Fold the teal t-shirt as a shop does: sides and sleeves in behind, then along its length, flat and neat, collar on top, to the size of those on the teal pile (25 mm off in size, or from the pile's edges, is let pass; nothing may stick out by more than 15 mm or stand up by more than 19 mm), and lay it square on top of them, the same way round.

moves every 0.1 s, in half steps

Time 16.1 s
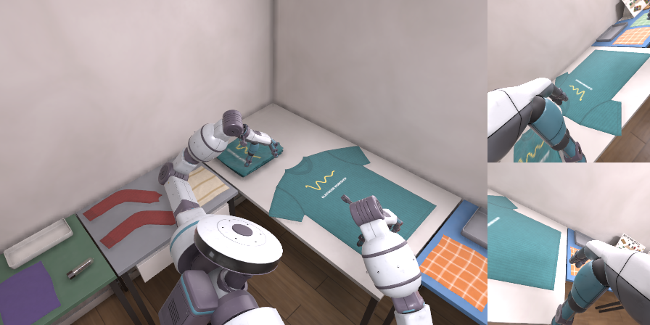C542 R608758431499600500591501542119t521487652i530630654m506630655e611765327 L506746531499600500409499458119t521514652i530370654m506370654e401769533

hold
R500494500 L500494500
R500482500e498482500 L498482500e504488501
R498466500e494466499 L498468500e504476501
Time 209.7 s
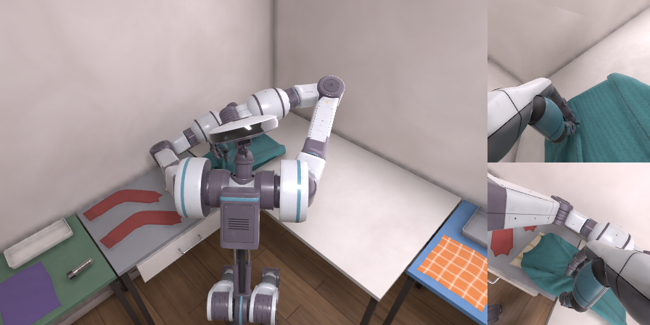C542 R460754547514598484434521572040t522527653i530588655m506588654e582685566 L501803649503600503425504433000t522458652i530441654m506443653e383767573

L498512500
L500508500
hold
hold
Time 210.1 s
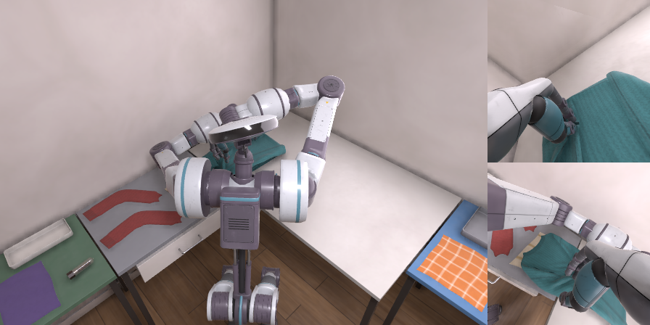C542 R460754546514598484434521572040t522527653i530588655m506588654e582685566 L501804649503600503425504433000t522458652i530441654m506443653e382768573

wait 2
L499504498t502479493i498514494m500503498
Lt501491497i499499499m499491501
L499504498t500509500i501477503m499477502
Lt501518501i502470501m500473502
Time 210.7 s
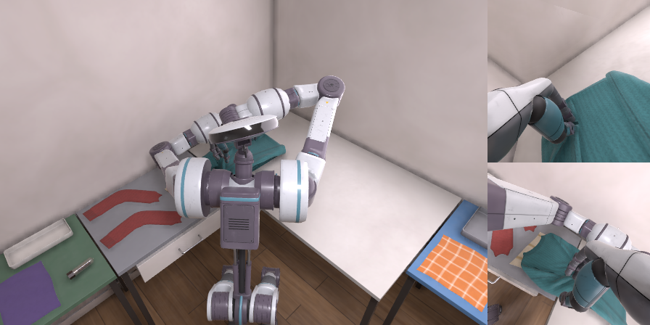C542 R460754546514598484434521572040t522527653i530588655m506588654e582685566 L501805649503600503425504433000t521458652i528439654m506438653e382768572

Lt500520501i501473499m501482500
Lt500515500i501482497m500487500
Lt500509500i501493499
Lt500506500i500499500
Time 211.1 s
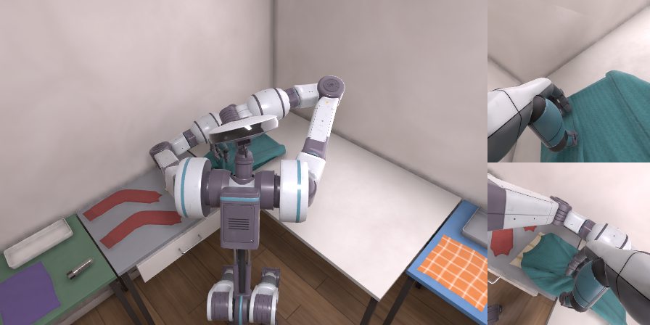C542 R460754547514598484434521572040t522527653i530588655m506588654e582685566 L501805649503600503425504433048t521478653i530407654m506411654e382769572

L500494500i500502501
L500486500t500499500i500499500
L500478500t501492500i500501500m500501500
L500474498t501486499i500503499m501503499
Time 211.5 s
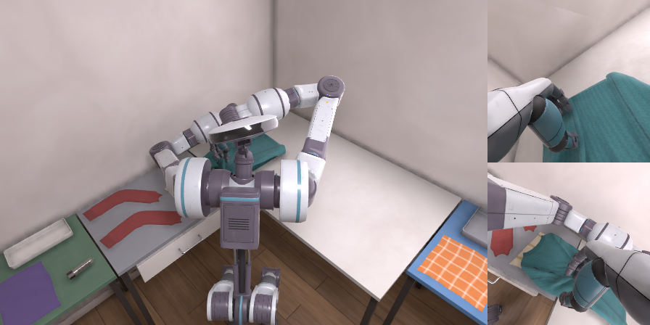C542 R460754547514598484434521572040t522527653i530588655m506588654e582685566 L501803649503600503425504433049t521478653i530408654m505410654e382768573

L503472495500502500500t501483498i500507499m501505499
L511474488500504500500t499502501i500500501m500498501
L522476477500508500500
L530478464500512500500
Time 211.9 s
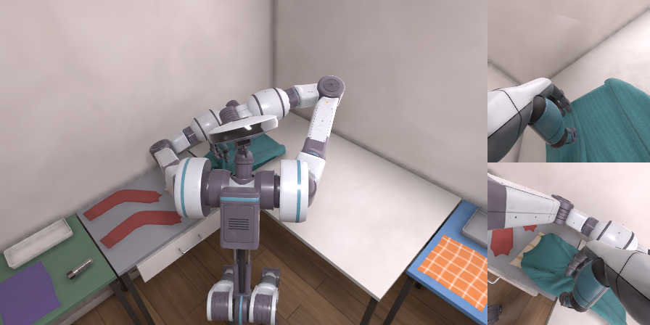C542 R460754547514598484434521572040t522527653i530588655m506588654e582685566 L503797646503600503424504436041t521471653i530410655m506410655e383766574

L533484459498514500500m500499500
L535492457498514500500
L535498457500512500500
L535500459500512500500e511498507
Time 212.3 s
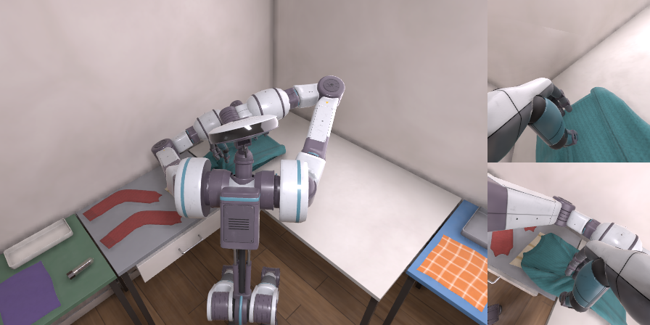C542 R460754547514598484434521572040t522527653i530588655m506588654e582685566 L510795637503600503418504443045t521474653i530409655m506409655e385766575

L535500457500512500500
L535502457498512500500
L533502457498510500500
L530502460500508500500
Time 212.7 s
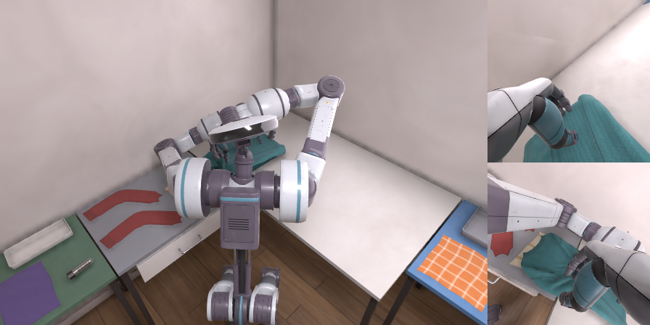C542 R460754547514598484434521572040t522527653i530588655m506588654e582686566 L517795628504600502413504450045t521474653i530409655m506409655e388767576

L525506467500508500500
L519510474
L513518483498504500500
L510524486
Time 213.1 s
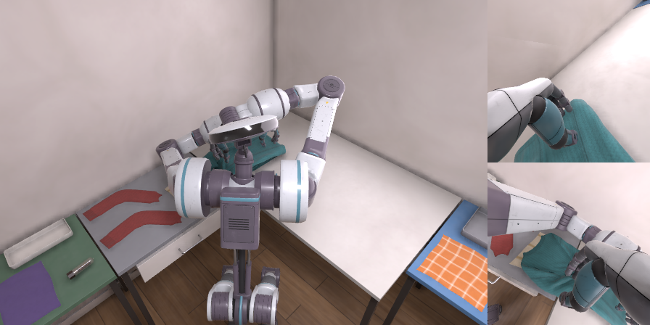C542 R460754546514598484434521572040t522527653i530588655m506588654e582686566 L521797622504600502411504454045t521474653i530409655m506409655e390768576

L507524489500502500500
L506518493
hold
hold
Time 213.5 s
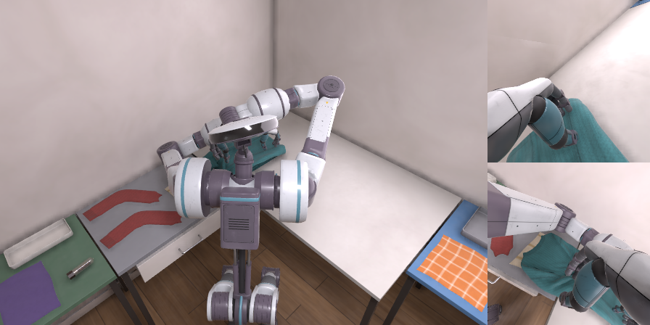C542 R460754547514598484434521572040t522527653i530588655m506588654e582686566 L523801621504600502411504455045t521474653i530409655m506409655e390771575

L500500500
hold
L500502500
L500510500
L500518498
L500524498
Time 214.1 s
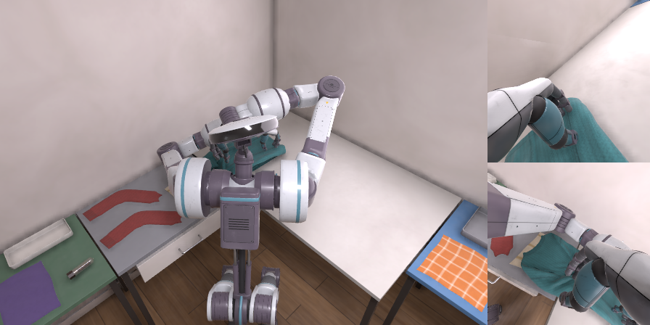C542 R460754547514598484434521572040t522527653i530588655m506588654e582686566 L523803620504600502411504455045t521474653i530409655m506409655e390772575

L500522498
L500514500
Lt501501500
hold
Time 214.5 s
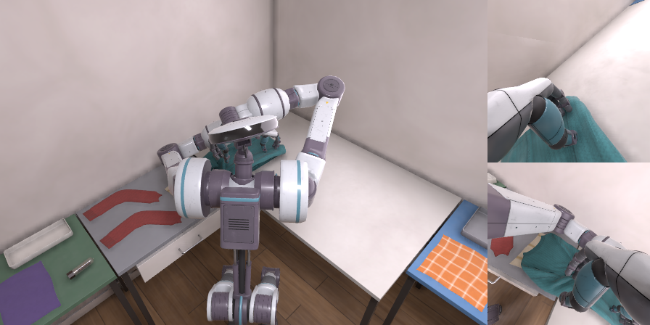C542 R460754546514598484434521573040t522527653i530588655m506588654e582686566 L523805620503600502411504455045t520474653i530409655m506409655e391773574

hold
hold
Lt501497500i500505500m500504500
Lt501495500i500506500m500506500
Li500506500
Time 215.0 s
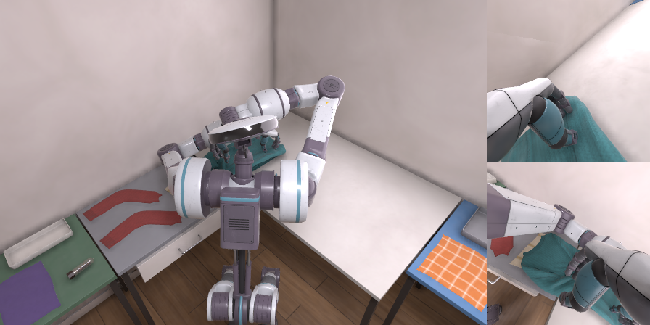C542 R460754546514598484434521572040t522527653i530588655m506588654e582686566 L523805620503600502411504455041t521473653i530413655m506413655e391773575

Lt501495500i500507500m500506500
Lt501495500i500507500m500506500
Lt501500500i500507500m500506500
Li500507500m500506500
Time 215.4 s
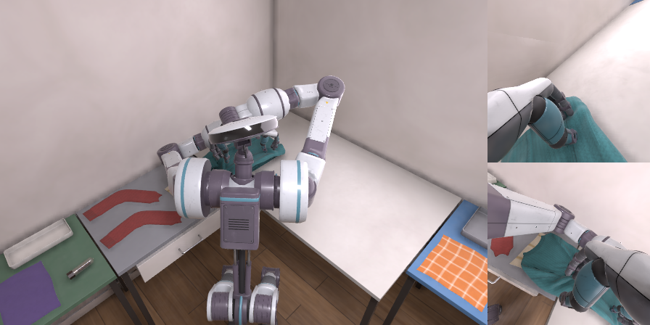C542 R460754546514598484434521572040t522527653i530588655m506588654e582686566 L523805620503600502411503455032t521473654i530421655m506421655e391773575

Li500507500m500506500
Lt501499500i500508500m500506500
Li500508499m500506500
Li500509499m500506500
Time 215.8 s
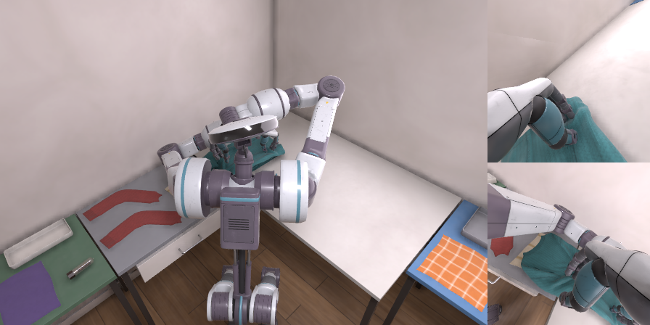C542 R460754546514598484434521572040t522527653i530588655m506588654e582686566 L523805620503600502411504455024t520474653i530430655m506428655e391773575

Li500508499m500506500
Li500507500m500506500
Li500506499m500506499
Lm500506499
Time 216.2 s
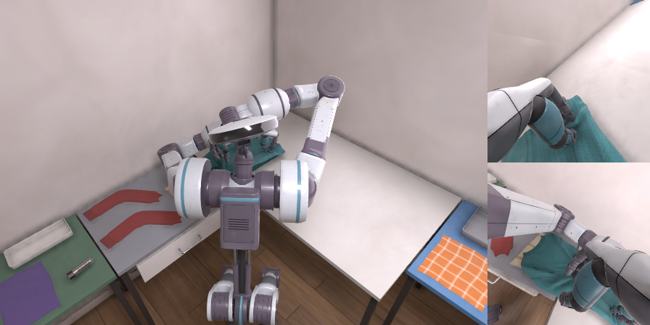C542 R460754546514598484434521572040t522527653i530588655m506588654e582686566 L523805620503600502411504455017t521473653i530437655m506436655e391773575

Lt501492499m500502499
Lt501487498i499505498m500502499
Lt502484498i499507498m500503499
L500504502t502479496i499511496m500505498
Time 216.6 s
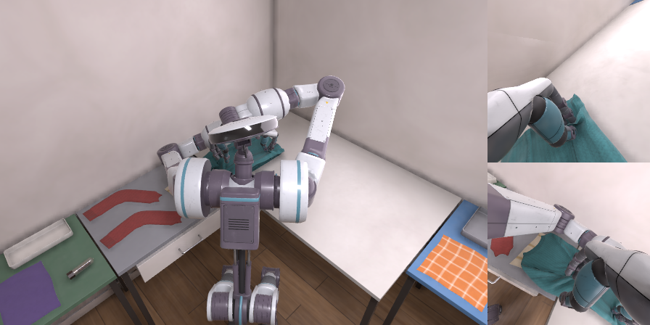C542 R460754546514598484434521572040t522527653i530588655m506588654e582686566 L523805620503600502411504455004t521464653i529442653m506439654e390773574

L499498504t503474492i499515493m501508496
L497494505500496500500t503475492m501508496
L494488507
L494482509500496500500t502476492e493486502
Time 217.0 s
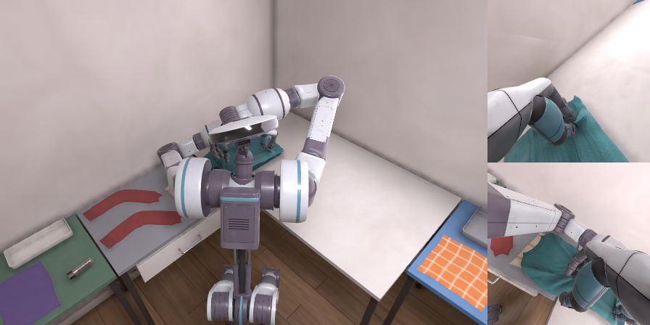C542 R460754547514598484434521572040t522527653i530588655m506588654e582686566 L522803621503600502412503453000t522461652i530442653m506442653e390772575

L494480509500494498500t502475492e495484503
L495484505
L495492503500498500500i498515493
L497496503
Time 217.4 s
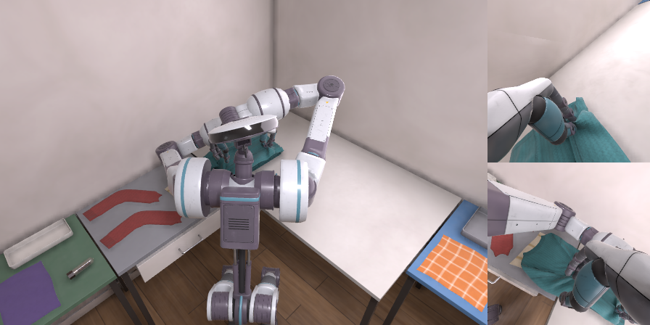C542 R460754546514598484434521572040t522527653i530588655m506588654e582685566 L521801622503600502413504451000t522459652i532441654m506443652e389770575

L500498502
hold
hold
L503504497
L507510496500502500500
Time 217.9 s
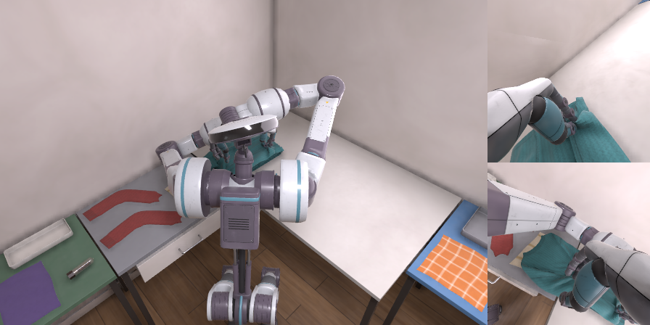C542 R460754546514598484434521572040t522527653i530588655m506588654e582685566 L521801622503600502413504451000t523459652i533442654m506443652e389770575

L510518494500504500500
L512520495500506500500
L510520494500506500500
L507514496500504500500
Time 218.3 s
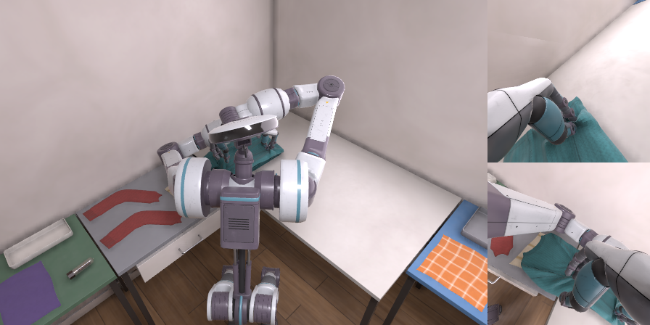C542 R460754547514598484434521572040t522527653i530588655m506588654e582685566 L523804621503600502411504454000t523459652i533442654m506443652e391772575

L503508497500502500500
hold
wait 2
Lt501481494i496511495m500501499
Lt500495498i497496500m499487502
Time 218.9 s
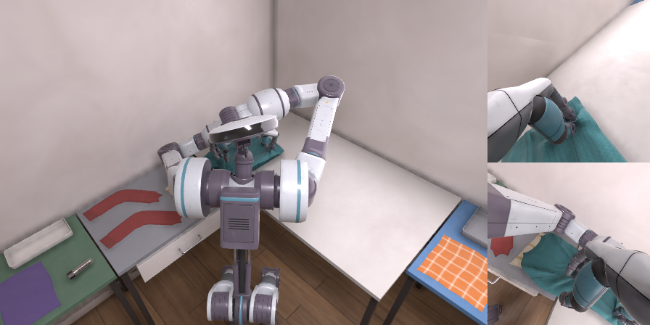C542 R460754546514598484434521572040t522527653i530588655m506588654e582685566 L523805621503600502411504455000t522459652i532441654m506443652e391772575

Lt499511501i498475502m500476503
Lt499518502i500469502m500472503
Lt500520501i499471499m500482500
Lt500516500i498479497m500486500
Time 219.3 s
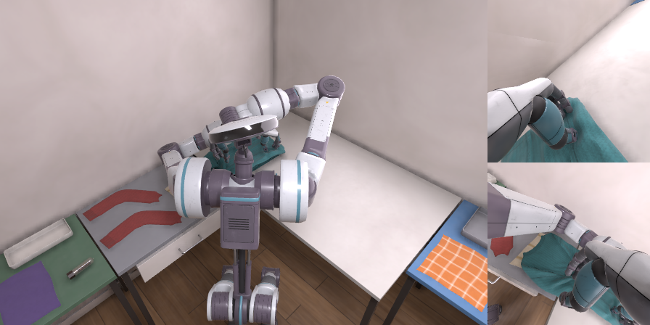C542 R460754546514598484434521573040t522527653i530588655m506588654e582685566 L524805621503600502411504455042t521474653i530409654m506414654e391772575

Lt500511500i498489498
Lt500508500i499496500
Li501504501m500499500
Lt500501500i501499501
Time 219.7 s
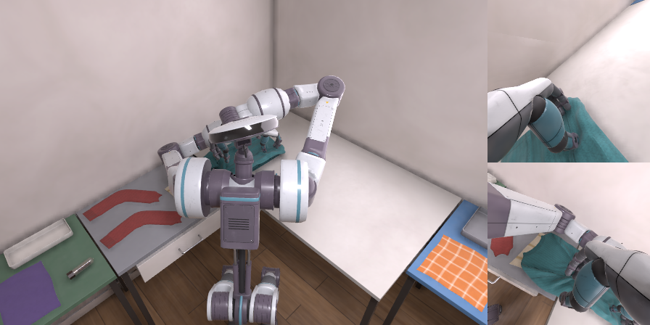C542 R460754546514598484434521572040t522527653i530588655m506588654e582685566 L524805621503600502411504455054t521480652i529404654m506408654e391772575

Lt501492500i501501501m500502500
Lt501485499i500505500m500504499
Lt501479497i500510499m500506499
hold
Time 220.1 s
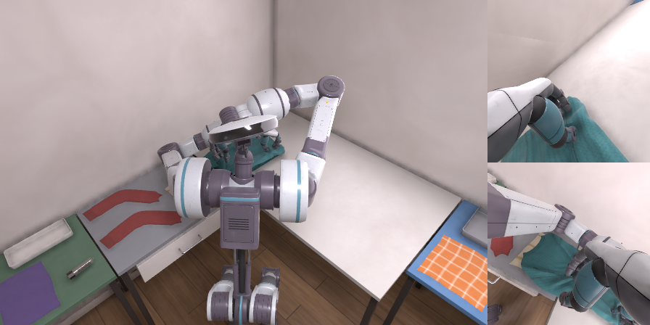C542 R460754546514598484434521572040t522527653i530588655m506588654e582685566 L523805621503600502411504455031t522463651i530410654m506413653e391772575

Lt500493500m500504500
Lt500501501i500501500
Lt500504502i500499501
Lm500502500
Lt500504501
Lm500501501
L500498500
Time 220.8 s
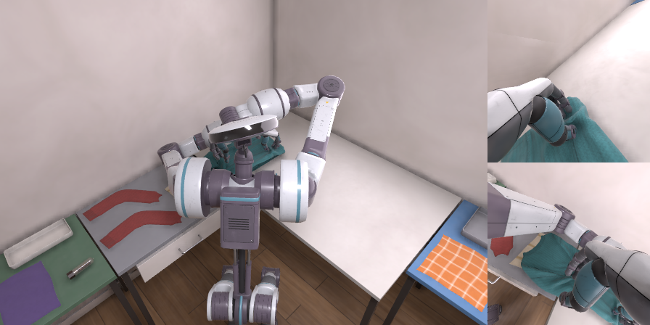C542 R460754547514598484434521572040t522527653i530588655m506588654e582685566 L523805621503600502411504455029t522463652i530411654m506417654e391772575

L500494498t499503501
L501490496
L501484494
L501482494
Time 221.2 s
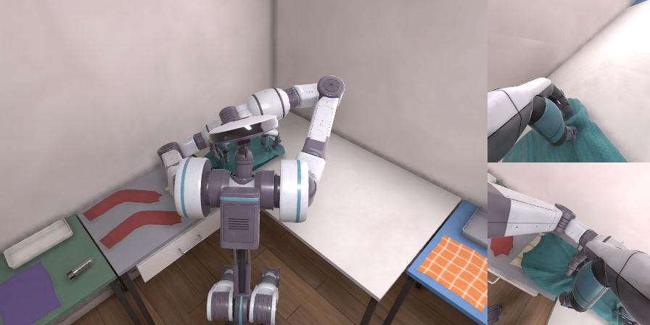C542 R460754547514598484434521572040t522527653i530588655m506588654e582685566 L524803620503600502411504455032t521466653i530411654m506417655e391771575

L501484496t500504500i500503500m500497500
L500492498t500508500i500499500m500493500
Lt500509500i500496500m500491500
Lm500494500
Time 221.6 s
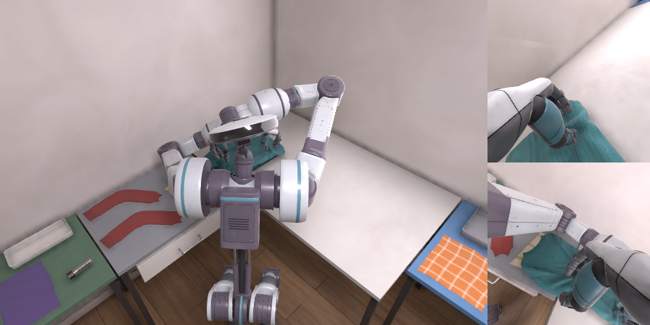C542 R460754547514598484434521572040t522527653i530588655m506588654e582685566 L524801620503600502411504455043t521473653i530410654m506410655e391771575

hold
hold
L497494497t500498500i500503500m500503500
L491490494t501495500i500502500m500501500
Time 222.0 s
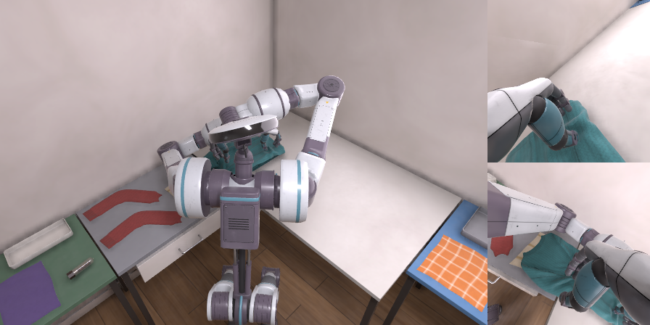C542 R460754547514598484434521572040t522527653i530588655m506588654e582685566 L523800619503600502411504455045t521475653i530409654m506409655e391770575

L485488492500498500500t500498500i500501500m500501500
L480490489500496500500t500499500m500501500
L473494485500496500500t500501500i500501500
L465498483500496500500
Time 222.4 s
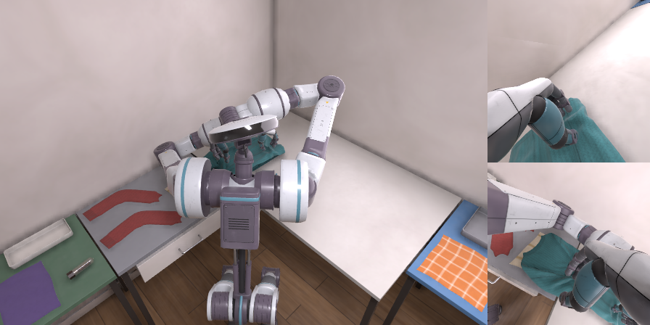C542 R460754547514598484434521572040t522527653i530588655m506588654e582685566 L518799617503600502412504452042t521473653i530410654m506410655e387770574

L461502482500494500500
L461504482
L468508486
L480512491e478498490
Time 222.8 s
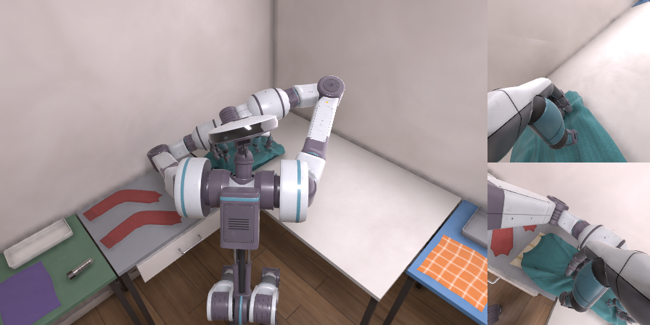C542 R460754546514598484434521572040t522527653i530588655m506588654e582685566 L511800613504600503413504450042t521473653i530411654m506410654e379771570

L489516493
L493516496
L495510497
hold
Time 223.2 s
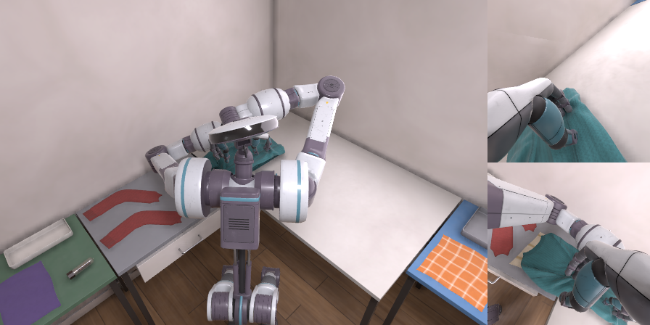C542 R460754547514598484434521572040t522527653i530588655m506588654e582686566 L510802612503600502413504451042t521473653i530411654m506410654e377771568

L500500500
hold
hold
L500506500
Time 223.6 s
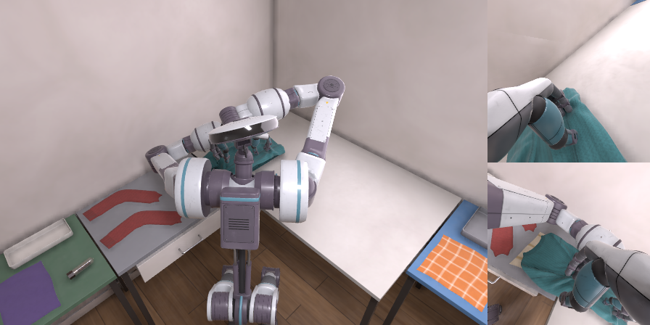C542 R460754547514598484434521572040t522527653i530588655m506588654e582686566 L510802612503600502413504451042t521473653i530411654m506410654e377771568

L500512500
L500516500
L500514500
L500510500
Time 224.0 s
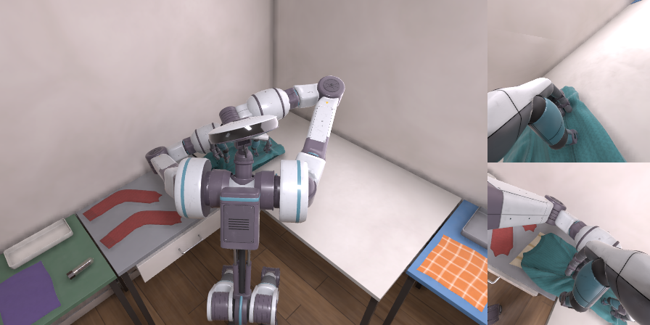C542 R460754547514598484434521572040t522527653i530588655m506588654e582686566 L510805612503600502413504451042t521473653i530411654m506410654e377772568

hold
hold
L500502500t500498500i500503500m500504500
L500500500t500496500i500504500m500505500
Li500504500m500505500
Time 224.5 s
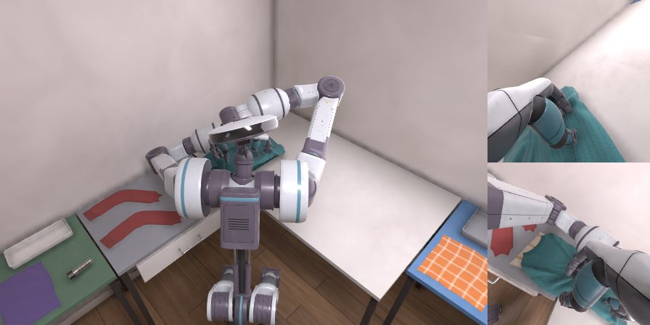C542 R460754547514598484434521572040t522527653i530588655m506588654e582686566 L510805612503600502413504451037t521472653i530414654m506414655e377772568

Lt500496500i500504500m500505500
Lt500496500i500504500m500505500
Lt500496500i500504500m500505500
Lt500495500i500504500m500505500
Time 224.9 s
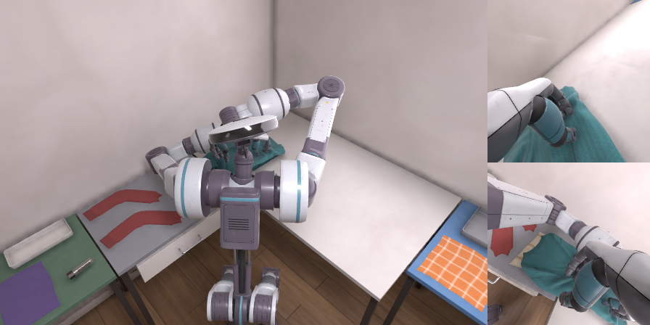C542 R460754546514598484434521572040t522527653i530588655m506588654e582686566 L510805612503600502413504451029t521468653i530419654m506420655e377772568

Lt500495500i500504500m500505500
Lt500495500i500504500m500505500
Lt500494500i500505500m500505500
Lt500494500i500505500m500505500
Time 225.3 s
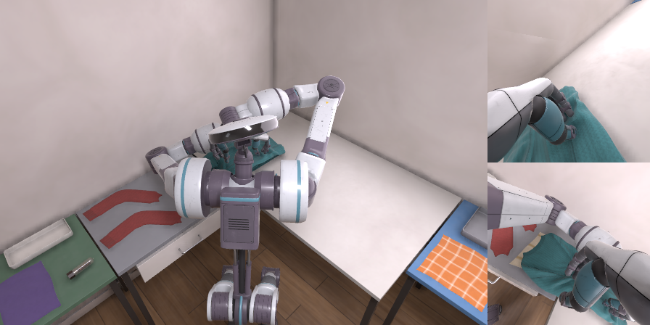C542 R460754546514598484434521572040t522527653i530588655m506588654e582686566 L510805612503600502413504451018t521464654i530424655m506427655e377772568

Lt500494500i500505500m500506500
Lt500493500i500505500m500506500
Lt500492499i500505500m500506499
Lt500492499i500506500m500506500
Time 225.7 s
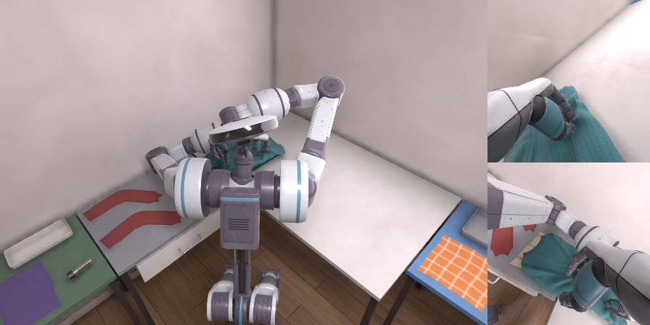C542 R460754546514598484434521572040t522527653i530588655m506588654e582686566 L510805612503600502413504451006t521458654i530430655m506434654e377772568

Lt500492499i500506500m500505500
Li500506500m500505500
L500500502t500493499i500507499
L498498501500498500500t501493498i500505498m500503498
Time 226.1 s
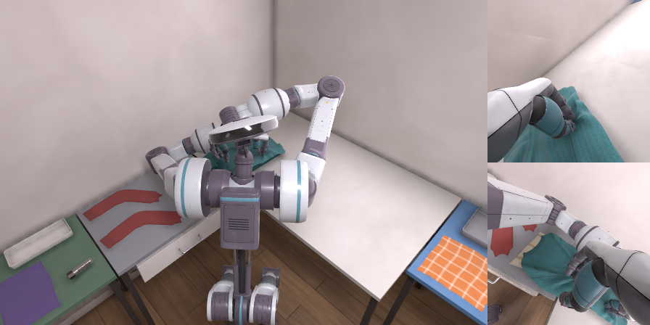C542 R460754546514598484434521572040t522527653i530588655m506588654e582686566 L510804612503600502413504450000t521455654i530435655m506438655e377772568

L497494503500496500500t502484495i500510496m501506497
L495488505500494500500t503475491i499515494m501509496
L492484506500494500500t503471489i499519492m501510495
L492482508500494500500
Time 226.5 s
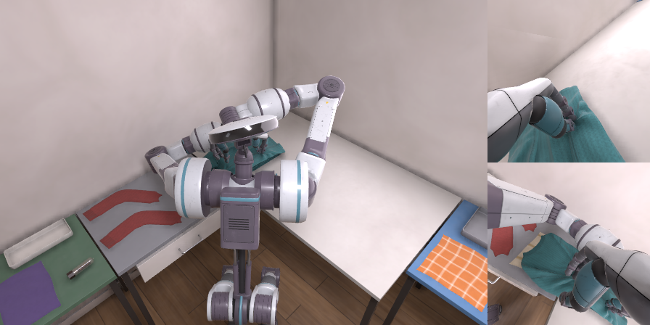C542 R460754547514598484434521572040t522527653i530588655m506588654e582686566 L508802613503600502415504447000t521452654i534438654m506439655e376772568

L492484506500494500500
L495488505i493514494
L497492503500496500500i492512494
Li494514494
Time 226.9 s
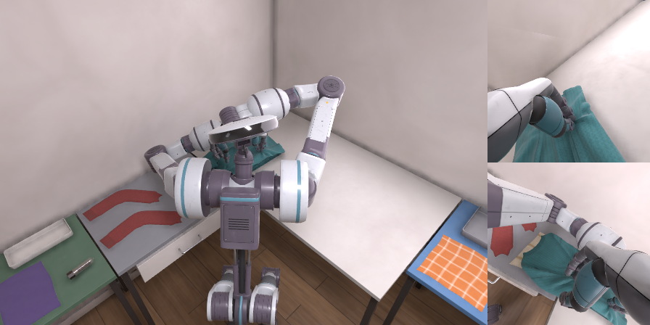C542 R460754547514598484434521572040t522527653i530588655m506588654e582686566 L507800615503600502417504444000t520452653i529437655m506439655e376770568

L500498500i498517492
hold
hold
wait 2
L495498503500498500500
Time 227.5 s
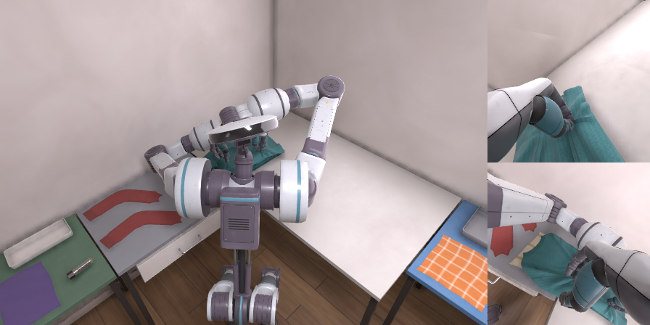C542 R460754547514598484434521572040t522527653i530588655m506588654e582686566 L507800614503600502417504444000t519452653i526436655m506438655e376770568

L492494508500494500500
L486492513500490500500
L484492517500486500500
L483496518500484500500
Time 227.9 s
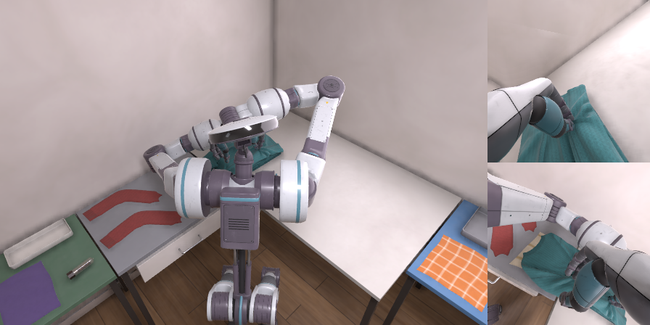C542 R460754547514598484434521572040t522527653i530588655m506588654e582686566 L505798617503600502421504438000t519452653i526436655m506438655e375770568

L483500518500484500500
L486504515502488500500
L491506510502490500500
L495504505
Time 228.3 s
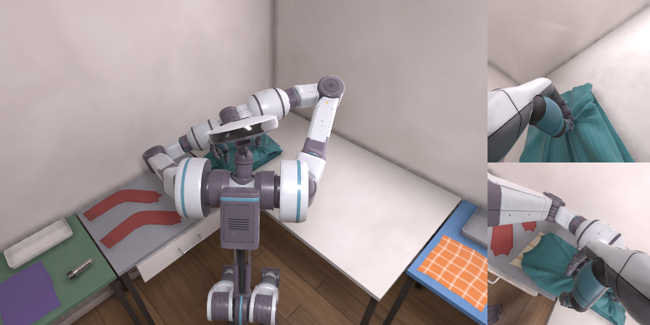C542 R460754547514598484434521572040t522527653i530588655m506588654e582686566 L502799620503600503427504431000t519452653i526436655m506438655e374770567

hold
hold
hold
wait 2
L502506500e500498500
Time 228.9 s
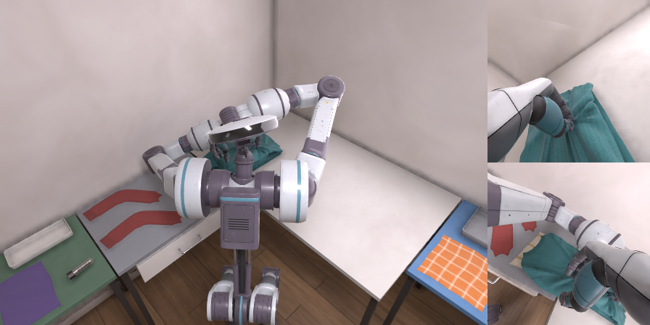C542 R460754547514598484434521572040t522527653i530588655m506588654e582686566 L502799620503600503428504431000t519452653i526436655m506438655e374770567

L503514503e502498500
L505520503
L505524503
L503524503
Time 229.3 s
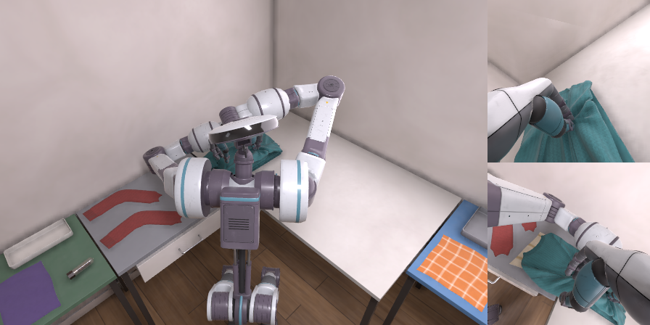C542 R460754547514598484434521572040t522527653i530588655m506588654e582685566 L503803621503600503428504431000t519452653i526436655m506438655e374771567

L503518503
hold
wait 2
L500502500
Lt504483493i503510495m500502497
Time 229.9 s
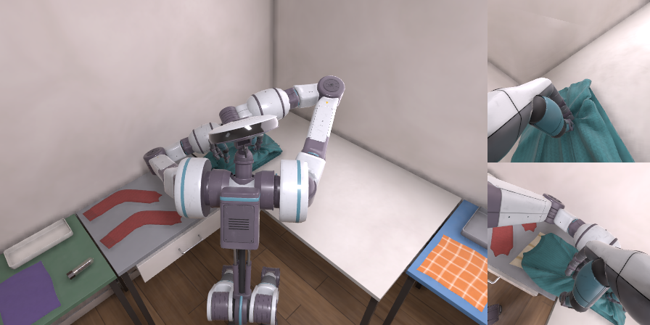C542 R460754546514598484434521572040t522527653i530588655m506588654e582685566 L503805621503600503428504431000t519452653i526436655m506438655e375772566

Lt502506499i503490500m500488500
Lt502522500i503474500m500474501
Lt501527500m500471500
Lt501525500i501481500m500482499
